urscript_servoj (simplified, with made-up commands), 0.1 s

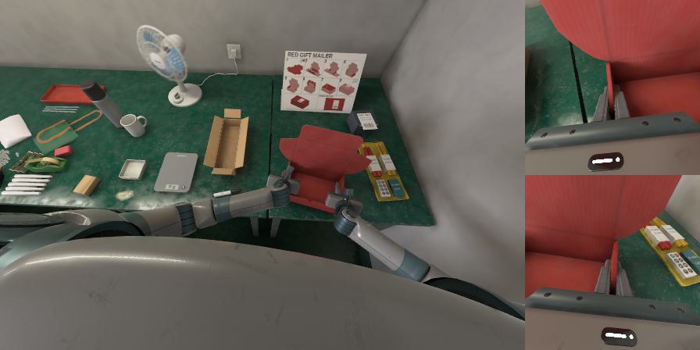R joints 4 39 -53 103 -33 -56 86, 537 -283 33, 83 -12 -55, -13 -99 2, 9. L joints 20 11 -68 91 -21 -66 68, 561 -34 34, 73 -10 -67, -13 -99 0, 9. Torso joints 875. Base. Camera 110 10 831, 47 8 -88, 16 -99 0
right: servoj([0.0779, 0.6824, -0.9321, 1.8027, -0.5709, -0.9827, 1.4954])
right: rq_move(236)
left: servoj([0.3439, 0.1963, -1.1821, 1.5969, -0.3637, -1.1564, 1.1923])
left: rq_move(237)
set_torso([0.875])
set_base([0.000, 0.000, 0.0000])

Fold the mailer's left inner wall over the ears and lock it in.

right: servoj([0.0437, 0.6391, -0.9120, 1.7165, -0.7052, -0.9357, 1.6052])
right: rq_move(241)
left: servoj([0.3160, 0.1802, -1.1866, 1.5127, -0.5269, -1.0712, 1.2985])
left: rq_move(241)
set_torso([0.873])
set_base([0.000, 0.000, 0.0003])
